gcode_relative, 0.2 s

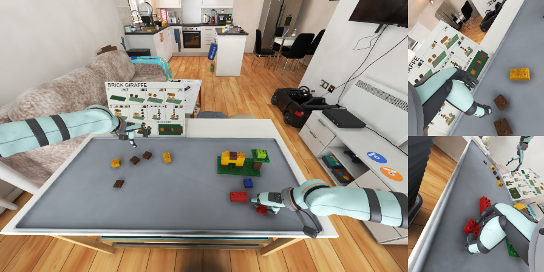R 376 -212 11, 0 0 -100, 45 90 0, 16, tips 14 19 91, 14 58 92, 5 37 56. L 623 282 123, 0 0 -100, -93 37 0, 55, tips 12 -5 104, 18 -73 106, 3 -74 105. Base. Head 0 31. Camera 188 0 553, 73 0 -68, 0 -100 0

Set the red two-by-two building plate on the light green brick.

T1 G91 G1 X8.4 Y-0.6 Z23.8 A0.0 B0.1 C-4.1 S1.7
T1 M100 (middle) 0.0 0.1 -1.5
T2 G91 G1 X0.3 Y0.0 Z-0.3
